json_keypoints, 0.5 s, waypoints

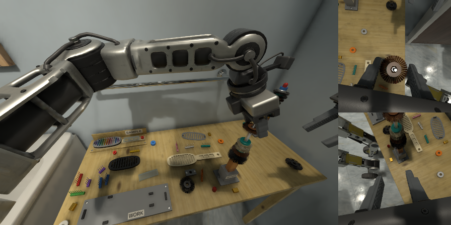R 406 -303 1035, -9 56 -82, 99 17 1, 41. L 406 -157 1037, 11 -49 -87, -98 -22 0, 49. Base. Camera 126 18 1246, 80 17 -58, 21 -98 0
{"right": {"points": [416.5, -370.7, 1133.6, 375.7, -308.2, 1034.9, 435.6, -298.1, 1035.2]}, "left": {"points": [393.2, -98.9, 1140.4, 372.9, -164.9, 1036.5, 439.8, -149.9, 1036.5]}, "base": [0.0, 0.0, 0.000]}

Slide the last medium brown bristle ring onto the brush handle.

{"left": {"points": [392.9, -99.1, 1096.9, 374.7, -164.8, 992.7, 439.1, -149.5, 992.9]}}
